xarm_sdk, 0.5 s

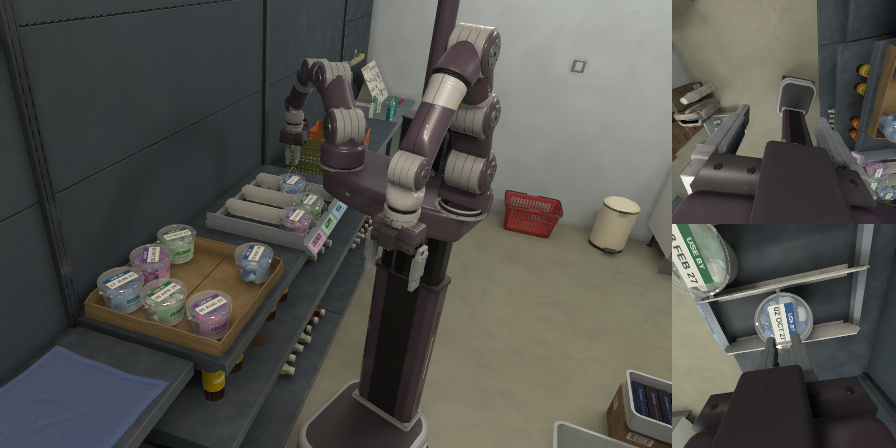R -209 -614 172, 1 0 -100, 35 -94 0, 22. L 396 197 343, 0 0 -100, 0 -100 0, 94. Base. Camera 1146 574 905, -72 -50 -49, -61 79 9
right.set_servo_cartesian([-208.6, -614.1, 172.1, 179.9, -0.5, 20.6])
right.set_gripper_position(197)
left.set_servo_cartesian([395.6, 196.5, 342.8, -179.9, 0.0, 0.0])
left.set_gripper_position(850)
base.move(0.0, 0.0, 0.0)

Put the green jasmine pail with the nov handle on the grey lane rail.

right.set_servo_cartesian([-202.6, -611.6, 174.5, 179.9, -0.2, 20.6])
left.set_servo_cartesian([402.6, 199.3, 340.1, -180.1, 0.3, 0.0])
base.move(69.1, 23.2, 0.0)
